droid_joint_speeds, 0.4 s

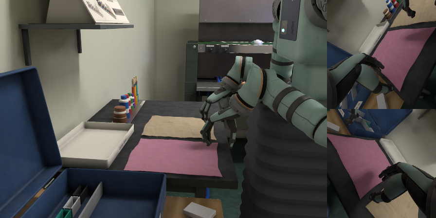R joints -6 24 -45 135 23 -97 60, 259 -89 96, 0 0 -100, 95 32 0, 46, tips 13 10 104, 18 69 105, 4 69 106. L joints -7 36 -43 139 26 -92 64, 254 132 96, 0 0 -100, -95 30 0, 46, tips 13 -10 104, 18 -69 106, 4 -68 105. Torso joints 400. Base. Camera 311 948 413, 12 -96 -26, -99 -12 0

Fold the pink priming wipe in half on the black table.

[-0.41, -0.53, 0.34, 0.03, -0.17, 0.10, -0.77, 0.43, 0.000, 0.000, 0.000, 0.000, 0.000, 0.000, 0.000, 0.000, 0.000, -0.36, -0.49, 0.36, 0.03, -0.05, -0.02, -0.65, 0.44, 0.000, 0.000, 0.000, 0.000, 0.000, 0.000, 0.000, 0.000, 0.000, -0.085, 0.000, 0.000, 0.000]
